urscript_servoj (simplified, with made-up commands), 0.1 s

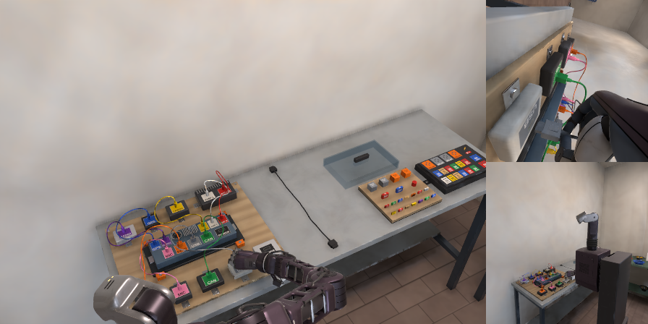R joints 28 62 -61 72 12 33 -19, 536 -321 76, 90 0 -43, 8 98 16, 0, tips 14 31 89, 16 44 91, 5 38 53, -8 35 48, -18 34 43. Torso joints 774. Base. Camera -355 4 1311, 70 -29 -65, -43 -90 -6
servoj([0.4923, 1.0744, -1.0703, 1.2531, 0.2114, 0.5727, -0.3343])
rq_move(255)
set_thumb([0.014, 0.031, 0.089])
set_index([0.016, 0.044, 0.091])
set_middle([0.005, 0.038, 0.053])
set_ring([-0.008, 0.035, 0.048])
set_little([-0.018, 0.034, 0.043])
set_torso([0.774])
set_base([0.000, 0.000, 0.0000])

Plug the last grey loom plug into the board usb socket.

servoj([0.4916, 1.0670, -1.0718, 1.2307, 0.2054, 0.5989, -0.3391])
set_thumb([0.016, 0.042, 0.084])
set_index([0.018, 0.034, 0.086])
set_base([0.000, 0.000, 0.0001])
